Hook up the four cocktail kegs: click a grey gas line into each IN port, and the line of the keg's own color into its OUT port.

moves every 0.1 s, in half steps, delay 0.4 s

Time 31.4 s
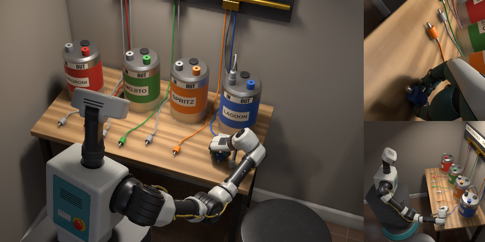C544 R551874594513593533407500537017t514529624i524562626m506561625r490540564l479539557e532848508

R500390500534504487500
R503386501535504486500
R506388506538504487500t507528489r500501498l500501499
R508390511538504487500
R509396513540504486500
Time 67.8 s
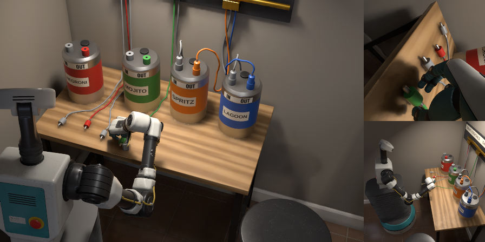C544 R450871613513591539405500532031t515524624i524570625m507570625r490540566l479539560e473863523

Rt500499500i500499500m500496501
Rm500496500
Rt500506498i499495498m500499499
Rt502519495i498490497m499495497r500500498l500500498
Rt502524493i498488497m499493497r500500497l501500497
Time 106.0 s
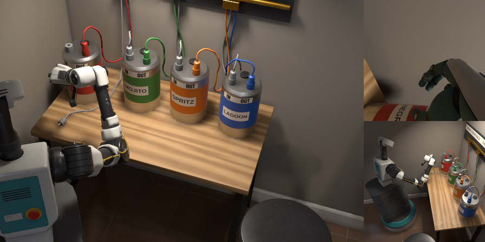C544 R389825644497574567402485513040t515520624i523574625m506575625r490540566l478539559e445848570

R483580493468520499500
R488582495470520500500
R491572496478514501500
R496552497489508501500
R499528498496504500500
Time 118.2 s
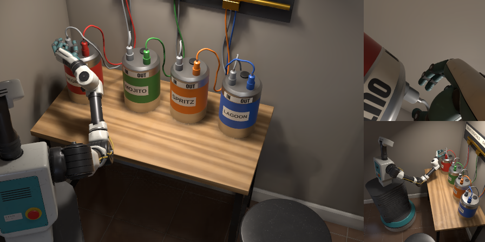C544 R390801680499477597401491497041t514520624i525576625m507575626r490542560l478541554e432851570

R504474410487470498500
R503476419489474497500
R500480436490478498500
R500484453493484499500
R499490469496490500500
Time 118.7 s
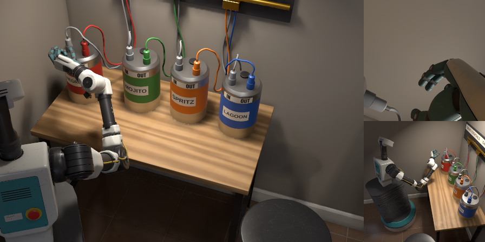C544 R390796658479485597403491478040t515519625i524574625m506574626r490541566l478539559e447853565

R501494484
hold
hold
hold
hold
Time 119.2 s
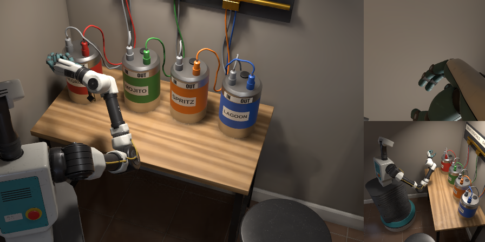C544 R390793645466492594407490465040t515519625i524574625m506574626r490541566l478539559e457850563

hold
hold
R496496497
hold
hold
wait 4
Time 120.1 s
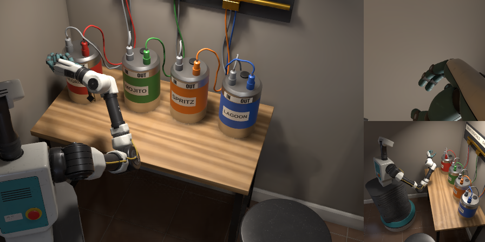C544 R390793645465492593407490465040t515519625i524574625m506574626r490541566l478539559e457850563

hold
hold
hold
hold
hold
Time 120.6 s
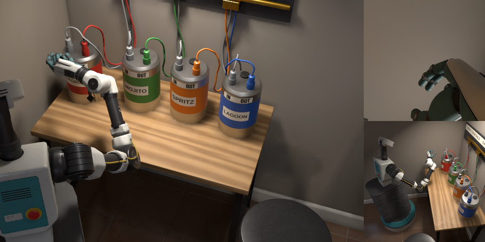C544 R390793645465492593407490465040t515519625i524574625m506574626r490541566l478539559e457850563

done
